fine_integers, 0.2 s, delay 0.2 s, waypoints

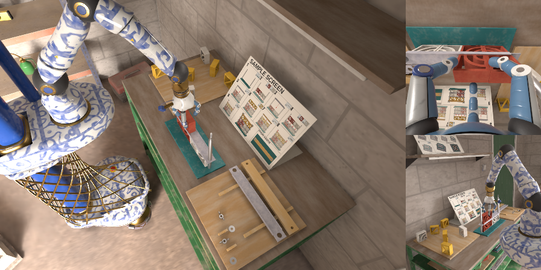R 473 -220 153, 7 0 -100, 49 87 3, 66, tips 0 -41 147, 35 21 147, -36 21 147. Base. Camera 201 -860 992, 28 51 -81, 88 -48 0
47305,-21974,15283,7792,29730,201,6569,0,-4084,14680,3497,2070,14666,-3553,2056,14667,0,0,0

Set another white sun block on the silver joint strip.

44562,-21880,18286,7792,29730,201,6639,0,-4112,14698,3470,2085,14686,-3558,2073,14659,-3,30,0
